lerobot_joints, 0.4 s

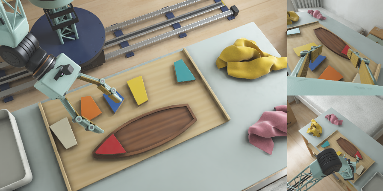R joints 19 52 117 115 49 12, 885 -56 890, 64 49 -58, 62 -79 2, 114. Torso joints 144. Camera 1269 -149 1804, -38 23 -89, 45 89 4
{"j1.pos": 19.2, "j2.pos": 51.6, "j3.pos": 116.9, "j4.pos": 115.2, "j5.pos": 48.6, "j6.pos": 11.5, "grip.pos": 65, "t1.pos": 143.8}

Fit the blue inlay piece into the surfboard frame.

{"j1.pos": 21.7, "j2.pos": 53.7, "j3.pos": 110.0, "j4.pos": 84.5, "j5.pos": 54.4, "j6.pos": 20.2, "grip.pos": 65, "t1.pos": 143.8}
